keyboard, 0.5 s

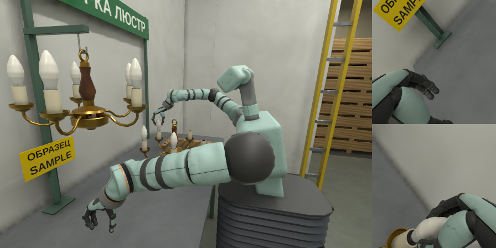R -168 283 1152, 1 100 -1, -99 1 11, 28, tips 12 18 104, 20 59 105, 5 59 105. L -229 413 444, 0 100 0, 97 0 -26, 45, tips 12 -10 104, 20 -68 105, 6 -68 105. Base. Camera 498, 0 24 97, 100 -2 0

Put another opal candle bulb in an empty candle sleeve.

R> r1 e54 x15 thumb 1 -1 1
